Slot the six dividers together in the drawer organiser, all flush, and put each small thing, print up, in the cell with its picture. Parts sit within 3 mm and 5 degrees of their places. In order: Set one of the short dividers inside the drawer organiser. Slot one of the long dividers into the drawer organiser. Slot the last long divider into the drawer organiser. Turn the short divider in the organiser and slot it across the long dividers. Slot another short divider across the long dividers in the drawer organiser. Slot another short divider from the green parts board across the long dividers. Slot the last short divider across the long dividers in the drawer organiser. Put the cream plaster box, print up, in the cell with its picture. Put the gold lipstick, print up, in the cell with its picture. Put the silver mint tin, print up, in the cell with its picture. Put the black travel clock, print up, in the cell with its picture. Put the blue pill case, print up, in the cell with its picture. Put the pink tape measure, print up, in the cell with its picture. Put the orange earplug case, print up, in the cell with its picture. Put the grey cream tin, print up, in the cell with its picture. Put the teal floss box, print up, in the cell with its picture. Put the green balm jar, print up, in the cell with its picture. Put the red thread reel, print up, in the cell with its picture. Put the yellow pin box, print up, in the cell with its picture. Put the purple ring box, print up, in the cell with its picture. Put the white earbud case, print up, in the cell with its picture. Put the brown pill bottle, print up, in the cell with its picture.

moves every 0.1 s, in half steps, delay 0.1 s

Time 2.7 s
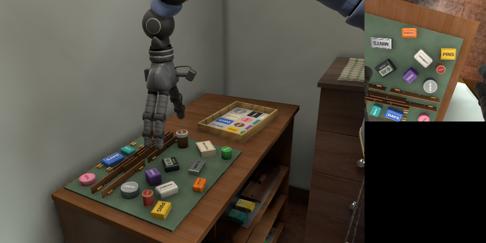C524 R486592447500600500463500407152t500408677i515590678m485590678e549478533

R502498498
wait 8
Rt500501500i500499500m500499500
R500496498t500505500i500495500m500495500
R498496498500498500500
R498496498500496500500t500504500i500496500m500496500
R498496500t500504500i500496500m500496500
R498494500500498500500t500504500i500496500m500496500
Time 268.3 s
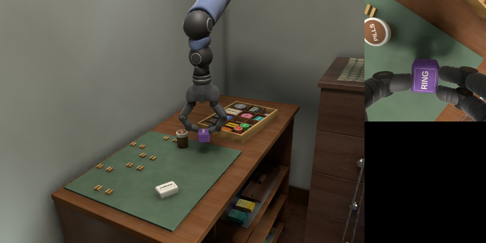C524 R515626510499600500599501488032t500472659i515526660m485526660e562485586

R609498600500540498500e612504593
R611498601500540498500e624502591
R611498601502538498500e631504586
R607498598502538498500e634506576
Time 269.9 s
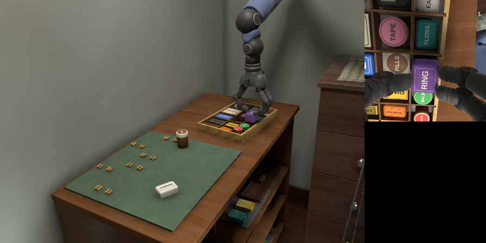C524 R563632555500600500576500435032t500472659i515526660m485526660e627494625

R500522498
R500524498
R502524498
R502520498
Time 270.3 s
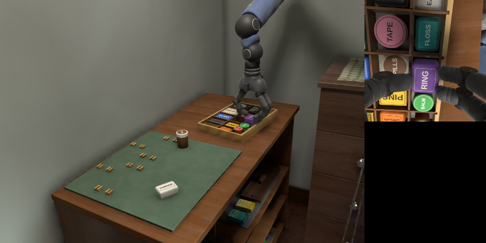C524 R563637555500600500576500435032t500472659i515526660m485526660e625497624

R501512496
R499506496e509514505
R500502498e510514503
hold
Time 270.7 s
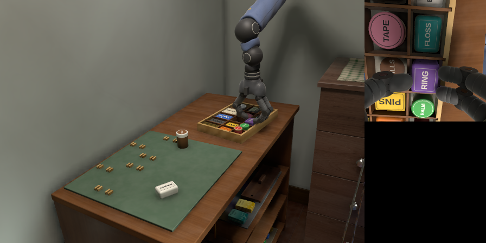C524 R563640554500600500576500435032t500472659i515526660m485526660e625500624

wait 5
R499496496
hold
hold
hold
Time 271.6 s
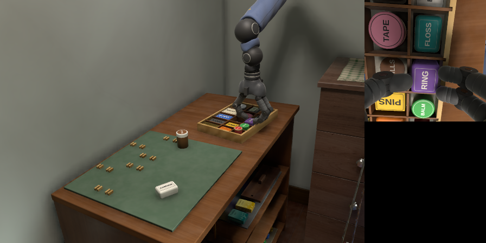C524 R563640554500600500576500435032t500472659i515526660m485526660e625500624

Rt500503498i500498499m500498499
Rt500500499i500499500m500499500
R502498498t500498500i500502500m500502500
Rt500497500i500503500m500503500
Rt500496500i500505500m500505500
Rt500497500
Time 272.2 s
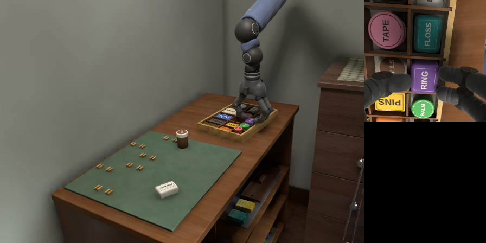C524 R563640554500600500576500435034t500470659i515527660m485527660e625500624

Rm500502500
hold
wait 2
R499492496t500501500
R497484492
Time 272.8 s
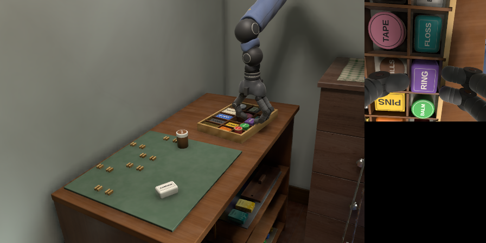C524 R563640554500600500576500435041t500467659i515531660m485531660e625500624

R489468481500502500500
R475452465500504500500
R458454443500506500500
R440470422502508500500
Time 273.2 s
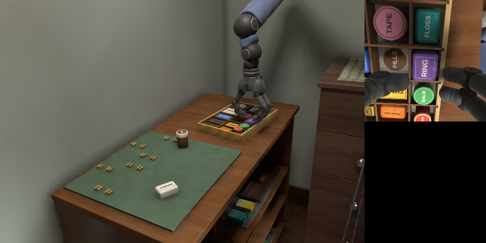C524 R560634551499600500575500434040t500468658i515531660m485531660e622498623

R423484402502510500500
R415494389500512500500e366502436
R415498385500512500500e366502426
R413496383500512502500e373506419
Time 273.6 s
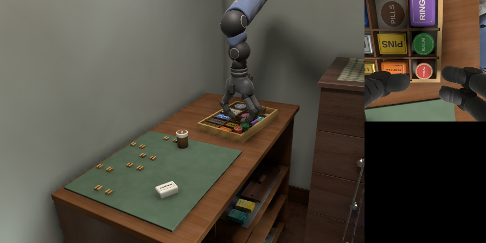C524 R545631532500600500570500428040t500468658i515531660m485531660e597497613

R415496385500512502500e387514419
R413496385498510500500e392514410
R413498385500510500500e400518409
R413496385500512502500e408516406
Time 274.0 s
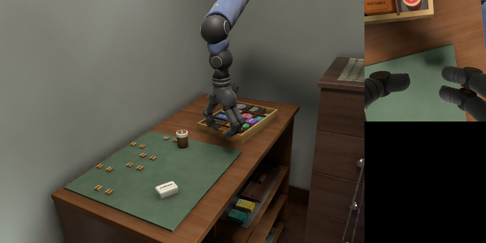C524 R526631508500600500563500423040t500468658i515531660m485531660e570499594

R413498383500512502500e413518401
R415498387500512502500e421514400
R415498383500512502500e424516392
R415496387500510502500e432516391
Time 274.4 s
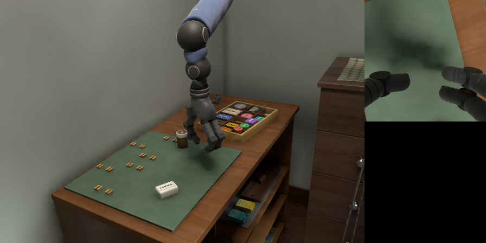C524 R507631484500600500556500417040t500468658i515531660m485531660e550502572

R418496391498510500500e440518393
R423498396498510502500e447516394
R435506414500510502500
R450518434
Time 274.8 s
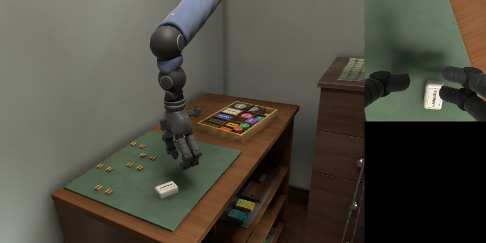C524 R490630461501600500550500413040t500468658i515531660m485531660e537505549

R467524456500504502500
R485520478
R495514491
R499506496498500502500
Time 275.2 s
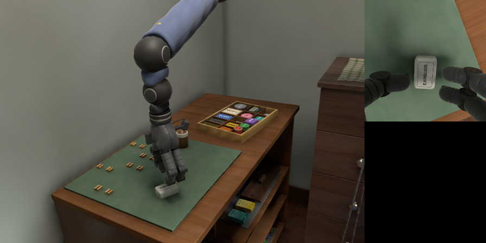C524 R482635451501600501546500411040t500468658i515531660m485531660e532509537

hold
hold
hold
R500506498
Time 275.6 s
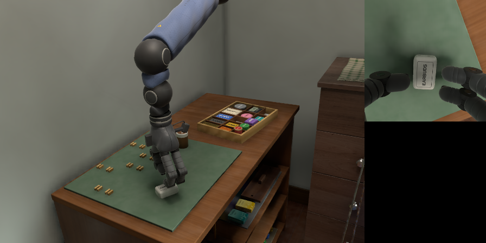C524 R481636451500600500546500411040t500468658i515531660m485531660e532510537

R502516500
R502524500
R502524498
R502520498
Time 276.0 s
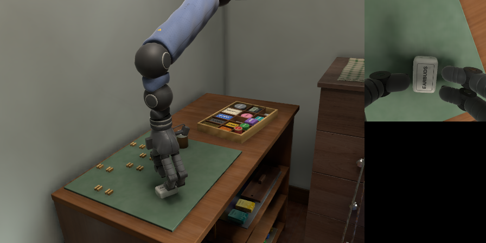C524 R481639451500600500546500411040t500468658i515531660m485531660e532512537

R502514498
R502506498
hold
hold
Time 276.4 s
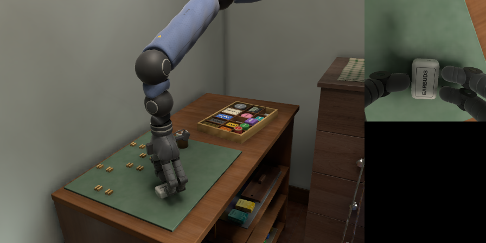C524 R481642451500600500546500411040t500468658i515531660m485531660e532514536

Rt500504500i500496500m500496500
Rt500505500i500495500m500495500
Ri500495500m500495500
Rt500503500i500495500m500495500
Rt500498500i500499500m500499500
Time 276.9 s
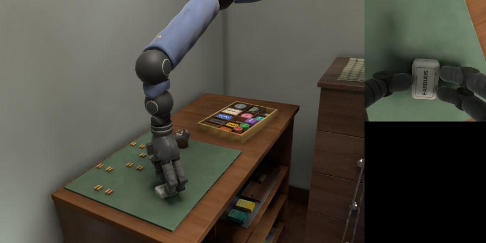C524 R481642451500600500546500411032t500472659i515527660m485527660e532514536

Rt500500499i500498499m500498499
Rt500502498i500497498m500497498
Rt500505498i500495498m500495498
hold
hold
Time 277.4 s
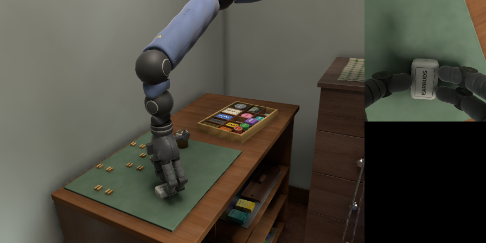C524 R481642451500600500546500411032t500471658i515526660m485526660e532514536

R502496498
R502490498
R502478500
R505452505e499468510
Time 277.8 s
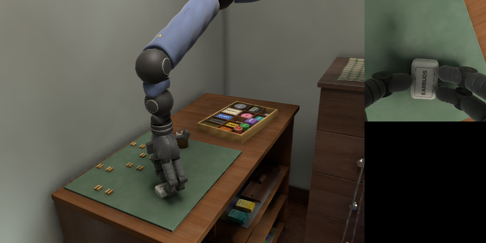C524 R481641451500600500546500411032t500471659i515525660m485525660e532514536

R512430512
R526428529502498500500
R541442547502496498500
R556464569501494496500
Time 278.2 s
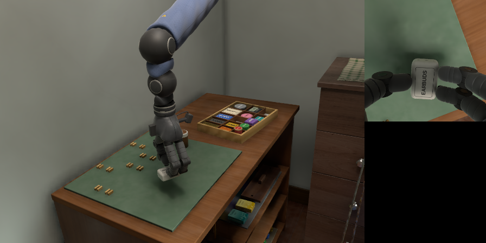C524 R485628456500600500547501412032t500471659i515525660m485525660e534505542

R571484587501492496500e541482587
R583496601501490496500e550488598
R590498610503490495500e561486604
R595500614503490493500e568490606
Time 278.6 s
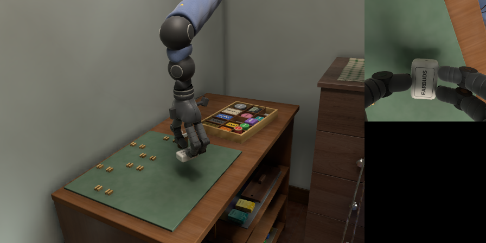C524 R501626475501600501553500415032t500471659i515525660m485525660e542500560

R595498614503490493500e571486601
R595502614503490493500e579494600
R591494616503492495500e587486601
R595500616503492495500e595488600
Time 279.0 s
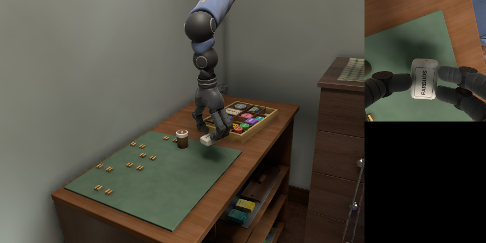C524 R521625500504600503559500419032t500471659i515525660m485525660e558497582

R595500616503490495500e600488593
R593498614503490495500e605492586
R593498614503490495500e613492583
R593498614503490495500e618494576
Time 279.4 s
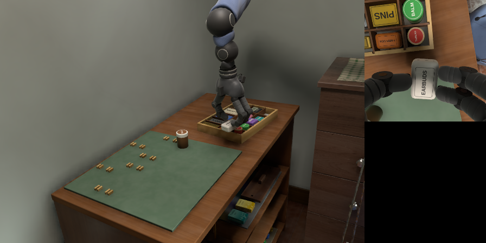C524 R541626525506600505564500423032t500471659i515525660m485525660e580495602

R593496614503490495500e626488573
R593498614505490495500
R593496614505490495500
R593500612503492495500
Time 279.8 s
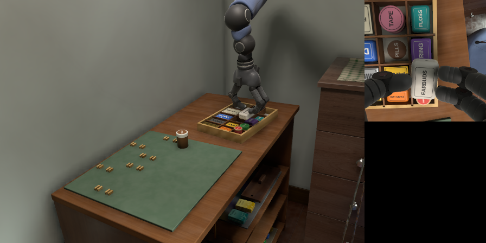C524 R561626549508599508570500428032t500471659i515525660m485525660e607492618

R588496607503492495500e639496543
R578496594504492497500e626496531
R566500580504492497500e610500523
R551512557504496497500e577508513
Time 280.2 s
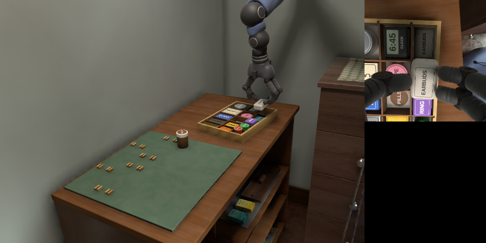C524 R578626571509599510574500433032t500471659i515525660m485525660e637492627

R534526542504498497500e548516507
R519528522
R509522509502498500500
R504510499
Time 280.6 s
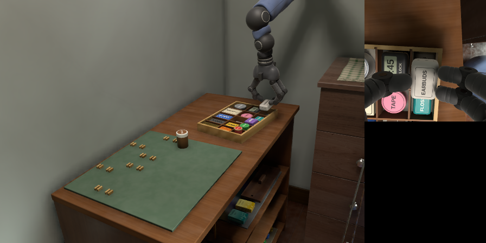C524 R585632579510599511575500434032t500471659i515525660m485525660e648494629

R502502498
hold
hold
R500504498
R500512498
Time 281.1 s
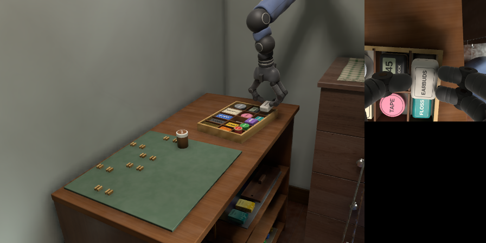C524 R585633579510599512575500434032t500471659i515525660m485525660e648495629

R500520498502500502500
R500522498
R502520498
R502516498
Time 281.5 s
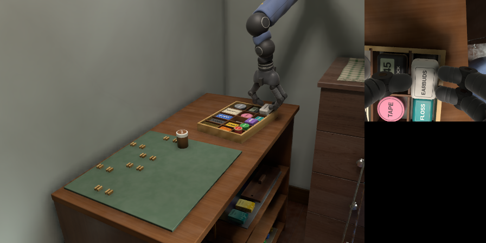C524 R585637580509599513575501434032t500471659i515525660m485525660e647497629

R501512496
R501506496
hold
R502498498
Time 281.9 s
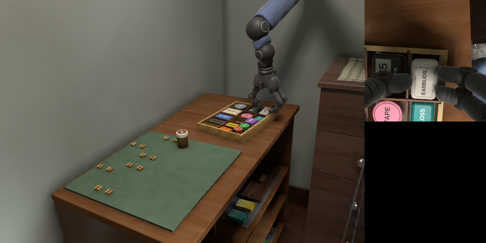C524 R585640579509599513575501434032t500471659i515525660m485525660e646499629

hold
hold
Rt500505498i500497500m500497500
R500496498t500502499i500499500m500499500
Rt500499500i500501500m500501500
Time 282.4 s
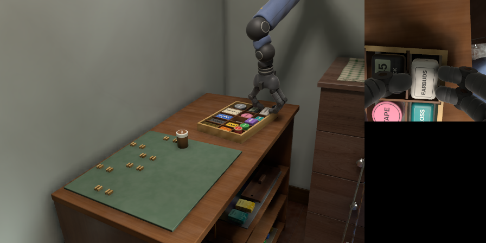C524 R585640579509599513575501434032t500471659i515525661m485525661e646499629

Rt500497500i500502499m500502499
Rt500496500i500504499m500504499
Ri500505500m500504500
Rt500499500
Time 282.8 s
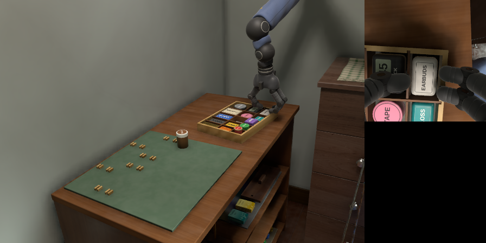C524 R585640579509599513575501434037t500468659i515528660m485528660e646499629

Ri500502500m500502500
hold
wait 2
R499490496
R493478493
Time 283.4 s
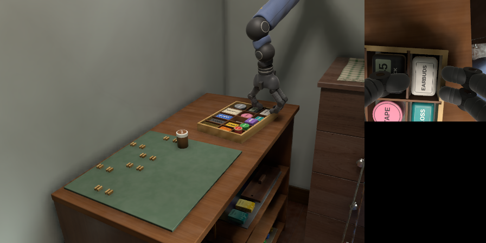C524 R585640579509599513575501434040t500468659i515531660m485530660e646499629

R473454482498500500500e486480498
R451434467e465468495
R420428451496500503500e436466487
R396436436496500503500e404466479
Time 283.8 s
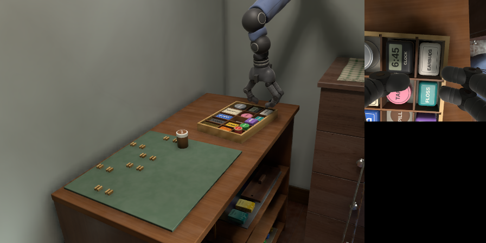C524 R577630575508599511575501434040t500468659i515531660m485530660e642495628

R385460428496502503500e389482471
R376476423497502505500e378486463
R380496424494502503500
R378496422495500505500
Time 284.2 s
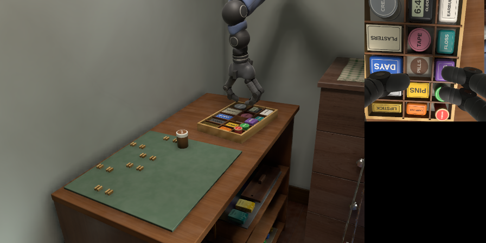C524 R552623560506599508575501434040t500468659i515531660m485530660e618490622

R382500422495500505500e394512448
R380496422495502505500e397508444
R380496424495502505500e400508439
R380496424495500507500e411510442
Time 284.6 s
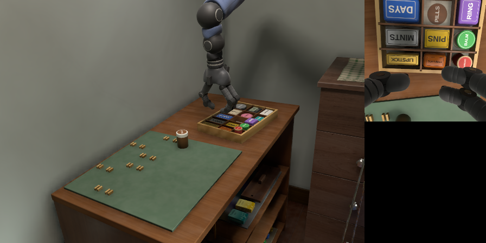C524 R526623544505600504574499433040t500468659i515531660m485530660e593490611

R382498424495500507500e412512436
R389502429
R405508441497502505500
R426518452497502505500
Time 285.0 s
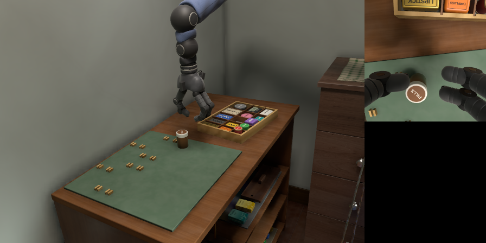C524 R501623529502600501574499433040t500468659i515531660m485530660e573492596

R455518470
R480514485
hold
hold
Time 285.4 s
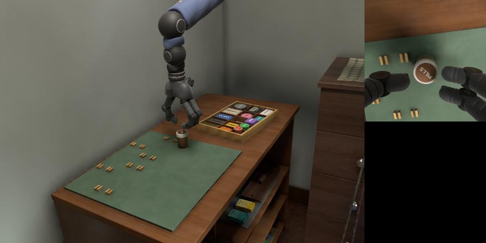C524 R492627524501600500573499432040t500468659i515531660m485530660e565496589

R502498498500500502500
hold
R502500498
R500506498
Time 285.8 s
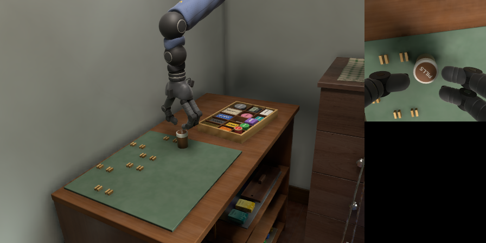C524 R492627524500600500573500432040t500468659i515531660m485530660e565496589

R500516498
R502524498
R502524498
R500518498
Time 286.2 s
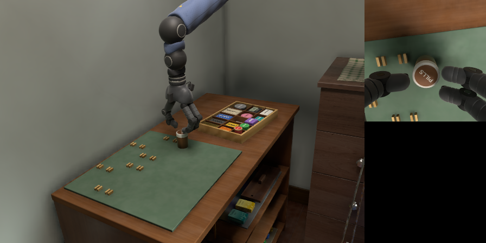C524 R492632524500600500573500432040t500468659i515531660m485530660e564499589

R499512496
R501506496
hold
hold
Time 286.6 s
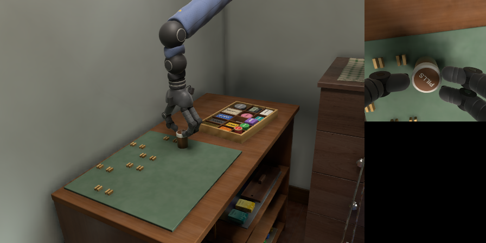C524 R492634524500600500573500432040t500468659i515531660m485530660e564501588

Rt500505500i500496500m500496500
Rt500506500i500495500m500495500
hold
Rt500501500i500499500m500499500
Rt500500499i500499499
Rt500502498i500497499m500497499
Rt500504497i500496498m500496498
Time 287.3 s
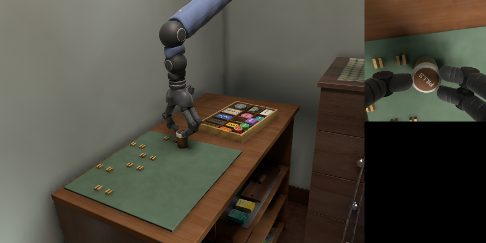C524 R492634524500600500573500432034t500471659i515528660m485527660e564501588

Rt500504498
R502496498t500505498
R502488498i500496499
R502478498m500496499
